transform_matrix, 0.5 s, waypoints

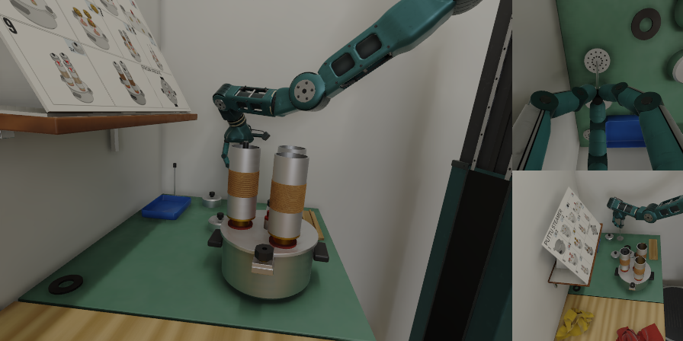R 508 -307 140, 0 0 -100, 56 83 0, 6, tips 0 -11 152, 9 5 153, -11 7 152. Base. Camera 420 569 341, 2 -97 -22, -100 -4 7
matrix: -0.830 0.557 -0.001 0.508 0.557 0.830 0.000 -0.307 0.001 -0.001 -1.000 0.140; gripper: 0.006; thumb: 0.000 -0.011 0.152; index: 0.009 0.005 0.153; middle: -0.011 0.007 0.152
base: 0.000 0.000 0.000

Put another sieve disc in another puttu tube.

matrix: -0.830 0.557 -0.001 0.508 0.557 0.830 -0.001 -0.307 0.000 -0.001 -1.000 0.156; gripper: 0.000; thumb: 0.000 -0.002 0.148; index: -0.003 -0.002 0.145; middle: 0.001 0.000 0.145
